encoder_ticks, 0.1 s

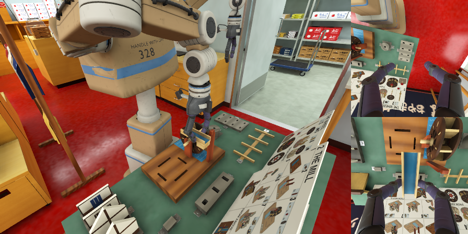R joints 107 22 -112 106 -71 10 98, 374 -186 239, 1 0 -100, 26 97 0, 28, tips 0 -22 146, 0 23 146. L joints 140 44 -125 124 -73 30 74, 320 309 362, 0 0 -100, 0 100 0, 66, tips 0 42 146, 0 -41 146. Torso joints 619. Base. Camera 544 -589 597, -45 71 -55, 86 51 -4
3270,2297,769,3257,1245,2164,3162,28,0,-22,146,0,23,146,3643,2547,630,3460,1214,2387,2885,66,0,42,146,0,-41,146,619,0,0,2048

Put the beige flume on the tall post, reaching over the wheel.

3298,2200,784,3242,1260,2207,3247,14,0,-10,141,0,4,139,3644,2547,630,3459,1213,2387,2884,66,0,42,146,0,-41,146,618,0,0,2048
